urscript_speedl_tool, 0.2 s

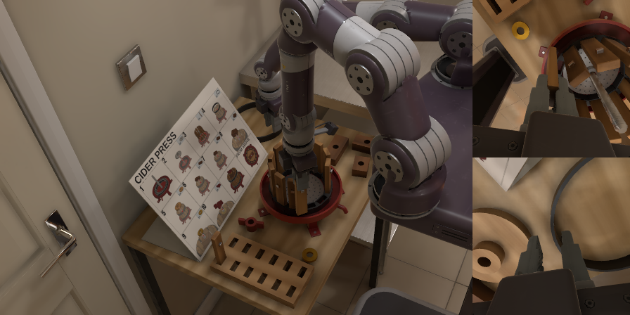R -25 1161 1244, 0 100 -1, -57 0 82, 25. L 35 1013 873, -1 100 0, -32 0 95, 11. Base. Camera 1219, -9 72 69, 99 12 0

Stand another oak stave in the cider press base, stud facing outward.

speedl(in_tool([-0.002, 0.001, 0.000, 0.00, 0.00, 0.00]), a=5) # right
rq_move(186) # right
speedl(in_tool([-0.095, 0.066, 0.023, 0.01, 0.02, 0.28]), a=5) # left
rq_move(255) # left
set_base([0.000, 0.000, 0.00])
